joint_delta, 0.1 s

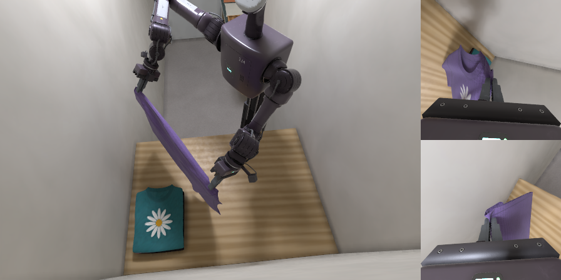R joints 141 62 -126 127 -66 -15 -117, 533 -257 1313, 68 -3 -74, -73 4 -68, 3. L joints 30 0 17 119 18 -108 54, 564 342 1313, 68 -3 -74, 73 -3 68, 3. Torso joints 932. Base. Camera 702 539 2075, -29 -40 -87, -78 63 -3

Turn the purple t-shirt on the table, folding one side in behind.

R479523532468505504435497 L501512474516505498537498 B500500500
